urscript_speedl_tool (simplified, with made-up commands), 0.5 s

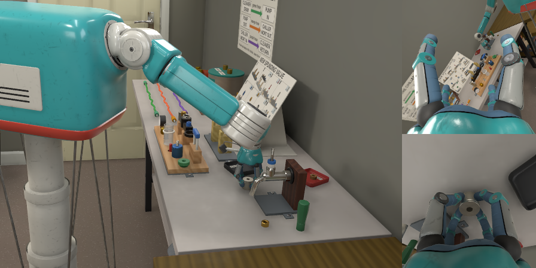R 183 654 1297, 0 100 1, 86 -1 52, 28, tips 0 -20 123, 21 0 122, 0 22 123, -21 0 122. L -472 261 1627, 90 7 -44, -44 4 -90, 126, tips 0 73 123, 73 0 123, 0 -73 123, -73 0 123. Base. Camera 1561, 2 36 93, 100 -5 0

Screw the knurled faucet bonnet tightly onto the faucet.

right: speedl(in_tool([-0.010, 0.000, -0.090, -0.22, -0.06, -0.20]), a=5)
right: rq_move(229)
right: set_thumb([0.000, 0.000, 0.000])
right: set_index([0.000, 0.000, 0.000])
right: set_middle([0.000, 0.000, 0.000])
right: set_ring([0.000, 0.000, 0.000])
left: speedl(in_tool([0.000, 0.000, 0.000, 0.00, 0.00, 0.00]), a=5)
left: rq_move(0)
left: set_thumb([0.000, 0.000, 0.000])
left: set_index([0.000, 0.000, 0.000])
left: set_middle([0.000, 0.000, 0.000])
left: set_ring([0.000, 0.000, 0.000])
set_base([0.000, 0.000, 0.000])
